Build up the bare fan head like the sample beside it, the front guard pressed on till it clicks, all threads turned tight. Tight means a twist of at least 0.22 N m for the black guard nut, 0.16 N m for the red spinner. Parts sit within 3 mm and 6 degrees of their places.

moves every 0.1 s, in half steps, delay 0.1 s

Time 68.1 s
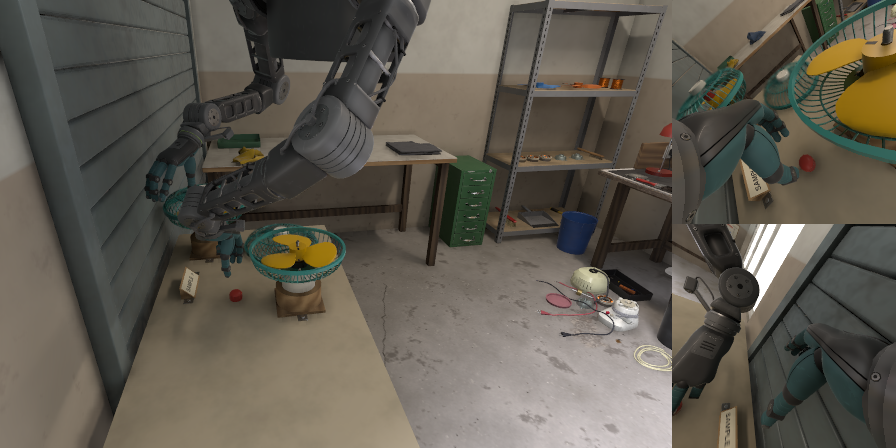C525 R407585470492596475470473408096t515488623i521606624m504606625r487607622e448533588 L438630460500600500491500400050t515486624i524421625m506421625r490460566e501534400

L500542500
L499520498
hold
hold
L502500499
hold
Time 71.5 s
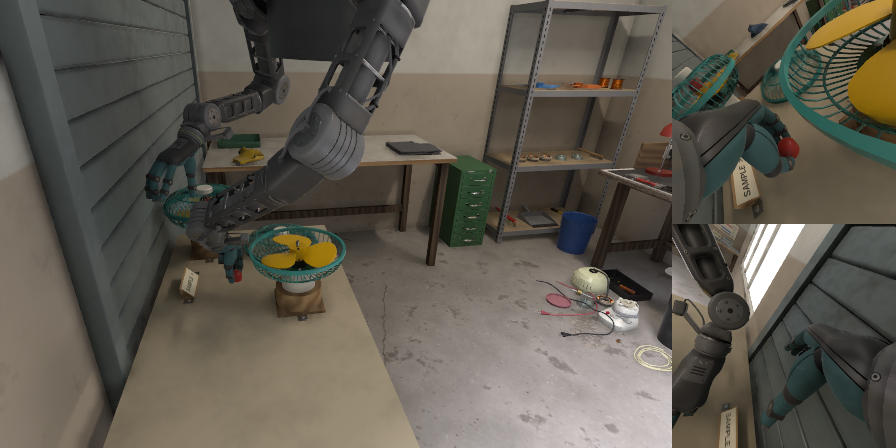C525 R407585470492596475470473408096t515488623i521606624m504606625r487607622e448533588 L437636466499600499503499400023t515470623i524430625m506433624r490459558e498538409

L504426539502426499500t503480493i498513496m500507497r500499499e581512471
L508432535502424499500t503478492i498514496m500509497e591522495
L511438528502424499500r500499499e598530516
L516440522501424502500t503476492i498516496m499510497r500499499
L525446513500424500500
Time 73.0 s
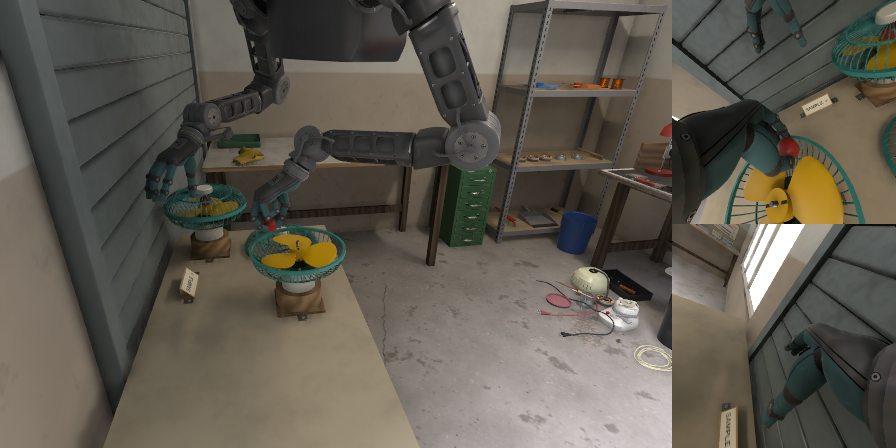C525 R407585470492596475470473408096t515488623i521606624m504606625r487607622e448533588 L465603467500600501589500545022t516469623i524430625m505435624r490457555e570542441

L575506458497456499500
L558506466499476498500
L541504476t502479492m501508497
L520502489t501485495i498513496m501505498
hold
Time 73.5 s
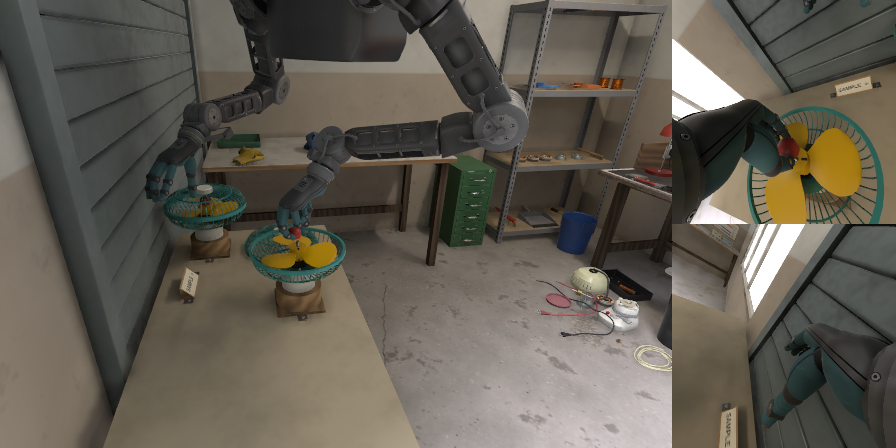C525 R407585470492596475470473408096t515488623i521606624m504606625r487607622e448533588 L480603458500600500574500567022t515469623i524430625m506435624r490457555e582533445

Li498513497
Li498512497
hold
hold
hold
L505512503
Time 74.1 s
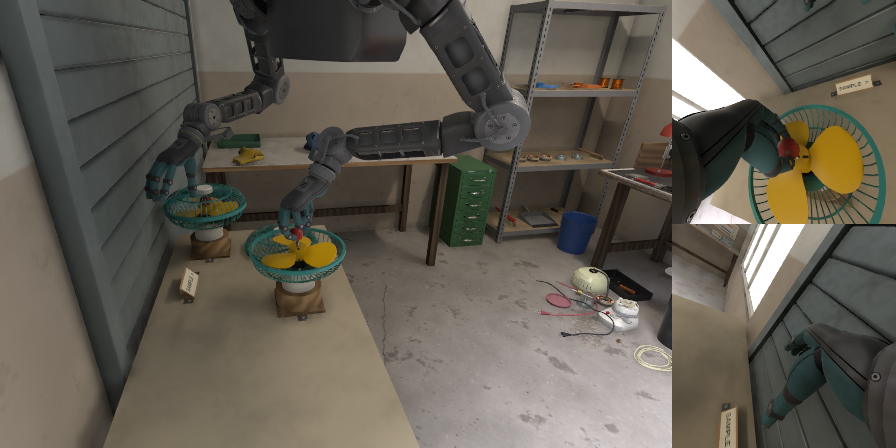C525 R407585470492596475470473408096t515488623i521606624m504606625r487607622e448533588 L480603458500600500574500567023t515470623i524431625m506434624r490457555e583533445

L508522504
L508524504
L503518501
L501512502
hold
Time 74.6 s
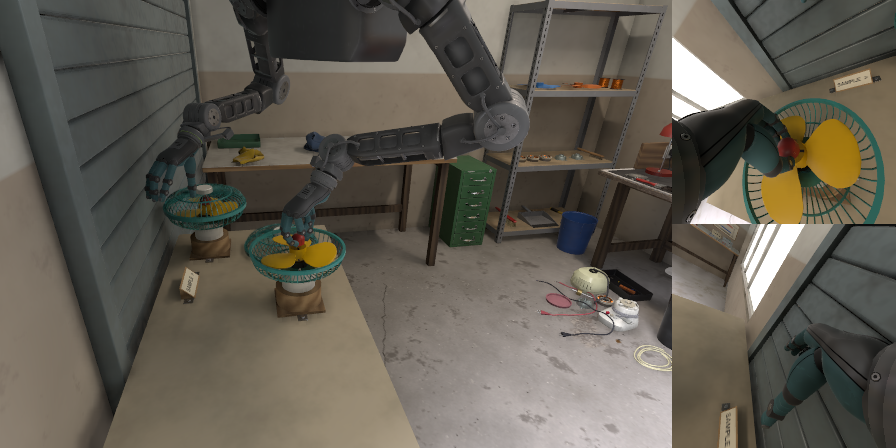C525 R407585470492596475470473408096t515488623i521606624m504606625r487607622e448533588 L481608458500600500574500567022t515470623i524430625m506434624r490457555e582533445

Lt503483495i498513497
Lt503480493i498515496m500507498
Lt503477492i498516496m500508498
Lt503476491i498517495m500509497
hold
hold
L501502502
L501504502
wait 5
L500504500500514500500e499500473
L499504496500530500500
L498504494502550499500
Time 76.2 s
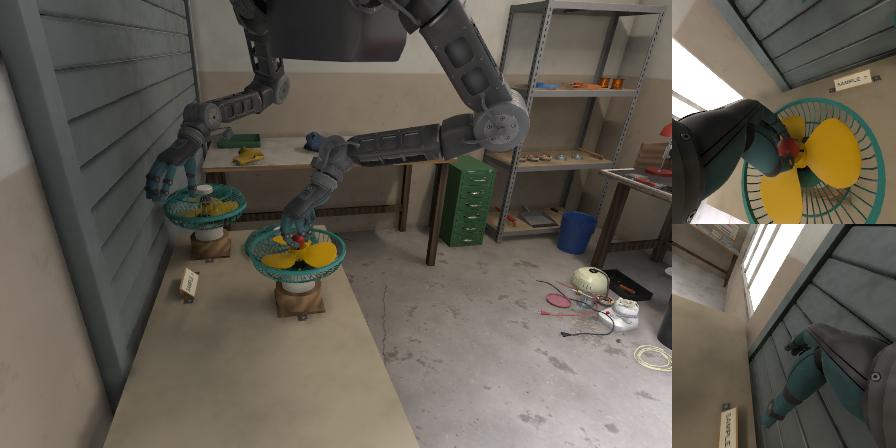C525 R407585470492596475470473408096t515488623i521606624m504606625r487607622e448533588 L481608458500600500576500565022t515469623i524431625m506435624r490457555e582533443

L496504495501568497500
L494504496500590500500t504476491
L494504496500602500500e460480347
L494504496500602500500
L492504496500594500500
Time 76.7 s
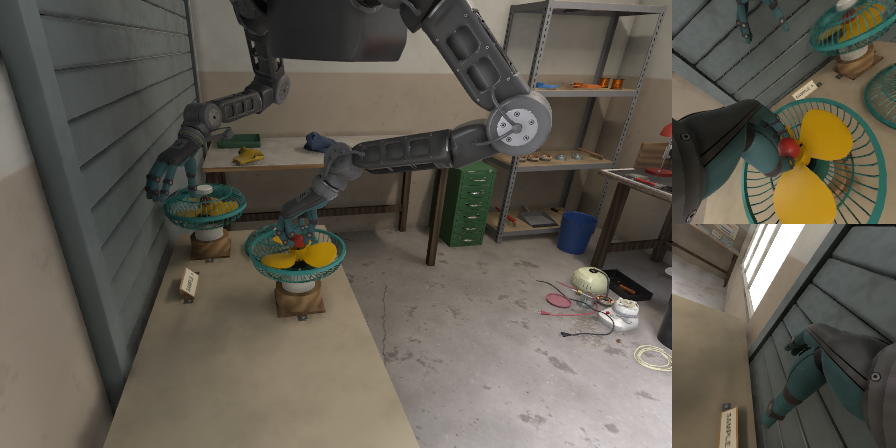C525 R408585470492596475470473408096t515488623i521606624m504606625r487607622e448533588 L480608458500600499600500506022t515470624i524431625m506436624r490457555e579530416

L493504498502588499500
L494504500502584499500
L492504501502582499500
L492504501500582500500
L492502501500584500500m500506498
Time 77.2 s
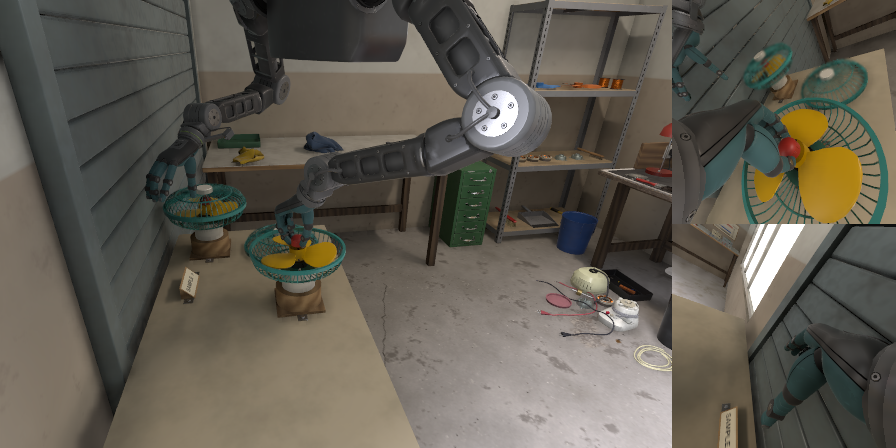C525 R408585470492596475470473408096t515488623i521606624m504606625r487607622e448533588 L479608458500600500575500434021t517470624i524431625m506436624r490457555e560524389

L492502503500588500500
L493504504502598499500
L494504506502608499500
L496502506500612500500t500475490m500505498
L496502508500614500500
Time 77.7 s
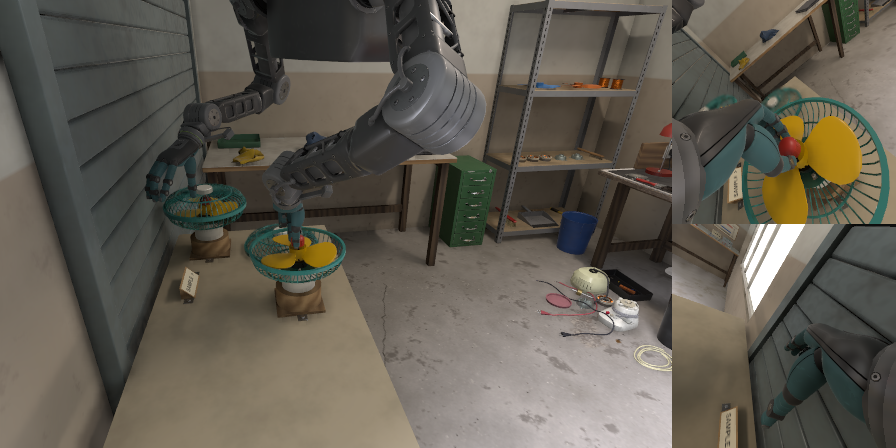C525 R407585469492596475470473408096t515488623i521606624m504606625r487607622e448533588 L478608459500600500503500400021t518470624i524431625m506437624r490457555e529518376

L499502509500614500500
L499502509502612499500
L500502506502594499500
L500502506499572498500
L499502504500540500500t499476491
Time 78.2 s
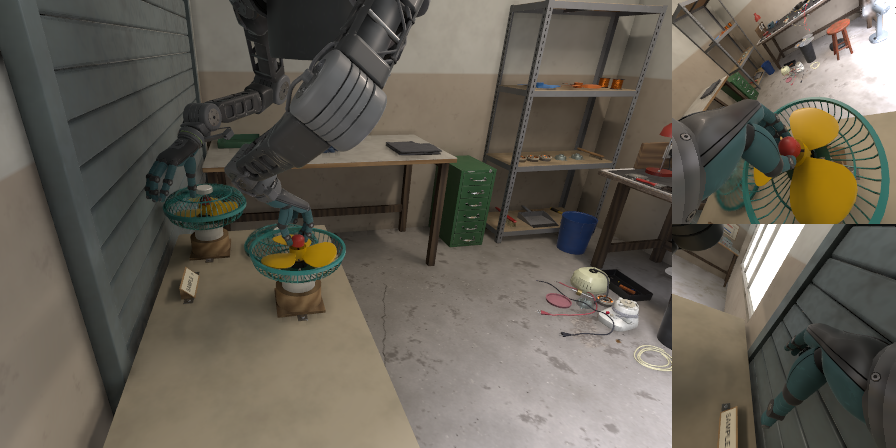C525 R407585470492596475470473408096t515488623i521606624m504606625r487607622e448533588 L478608460500600500421500439021t517469623i524430625m506436624r490457555e501519383

L499502503500516500500
hold
hold
L499500503t500482494i498513497m500505498
L501498504t500494498i499504499m500502499
L516500505t500501500i500499500m500499500
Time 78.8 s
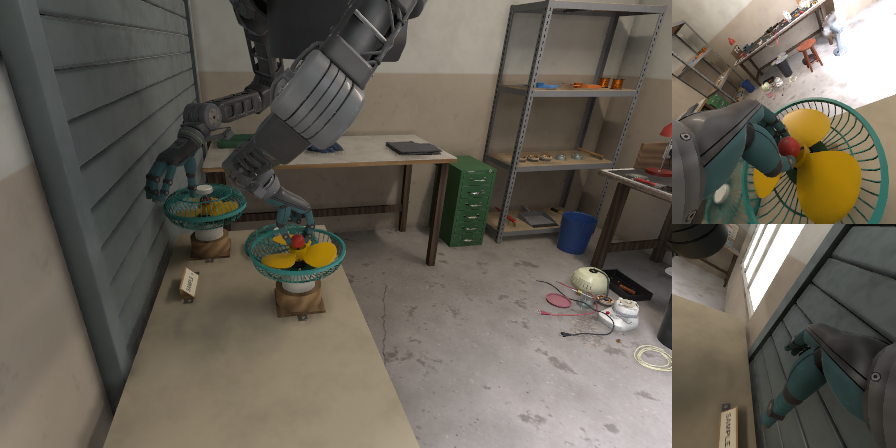C525 R407585470492596475470473408096t515488623i521606624m504606625r487607622e448533588 L478608460500600500411500454021t516469623i524430625m506436624r490457555e496519386

L532500508t500503500i500497500m500497500
L530500515500492500500t500503499i500494500m500494500
L520502523499482498500t500502499i500496500m500493501r500502504e510504499
L514502529501476497500i500499500r500501505
L518500530501474497500t500493500i500501500m500497501r500500507
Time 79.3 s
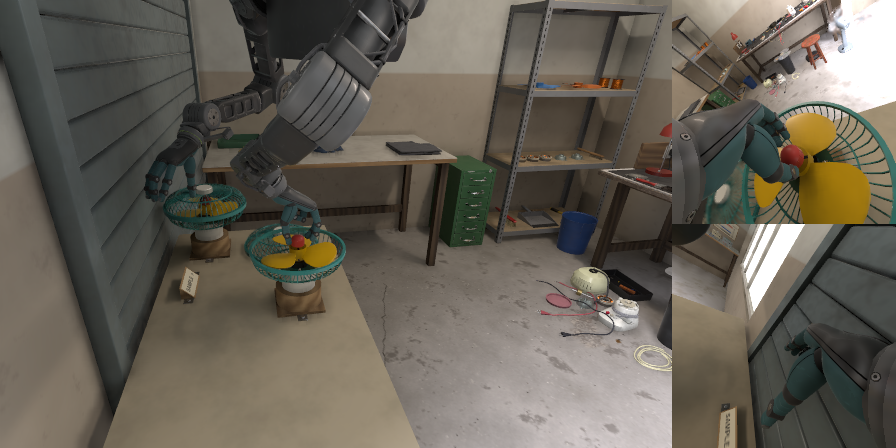C525 R407585470492596475470473408096t515488623i521606624m504606625r487607622e448533588 L481608462499600499414499449043t516486624i524426625m506431624r490458556e498519385

L525502525501474497500t500489500m500498501r500501506
L528502516501474497500t502486500r500501505
L527502506500474500500t506483500
L523500494499474498500t510484500
L515502482499474498500t513490500
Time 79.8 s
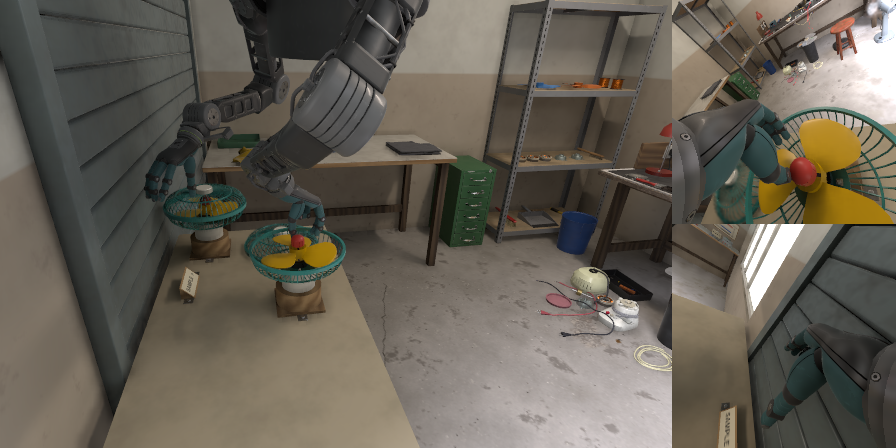C525 R407585470492596475470473408096t515488623i521606624m504606625r487607622e448533588 L485608468499600500427500431039t506481624i524427625m506427626r490459565e504521384

L501502477500472500500t512498500
L490502476500472500500t509505501r500501501
L482502477500474500500t505509502
L472502480500474500500t501513502
L467502488499474503500t496516502
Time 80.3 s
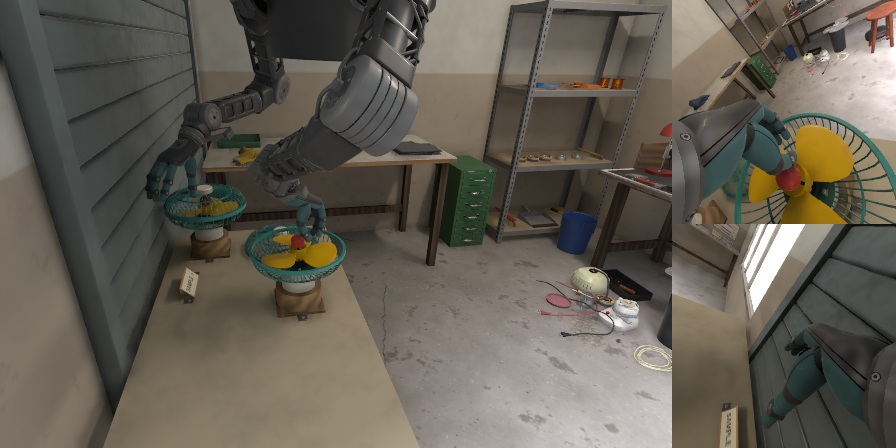C525 R408585470492596475470473408096t515488623i521606624m504606625r487607622e448533588 L486608464501600500444500417024t523466622i524427625m506427626r490460566e513520380

L465502497499474503500t493518503
L465502508501474502500t488517502
L468500519501474502500t486511501
L480500528501476502500t485503500
L494500532503476501500t488496499
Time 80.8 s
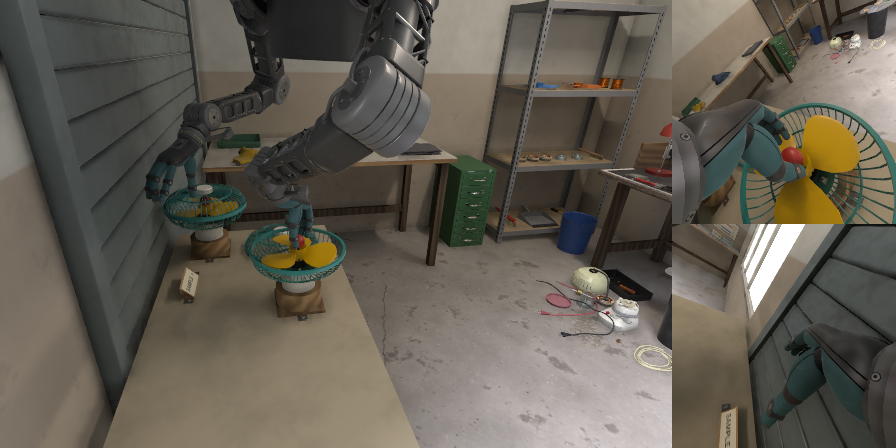C525 R407585469492596475470473408096t515488623i521606624m504606625r487607622e448533588 L479608463500600499465499406048t521490625i524427625m506427626r490460566e516520379

L501500529502476499500t492491499
L510498524500476500500t497488499e519506500
L515498518500474500500t502486500e525504498
L520500508500474500500t507486500
L522500497502474499500t512488501
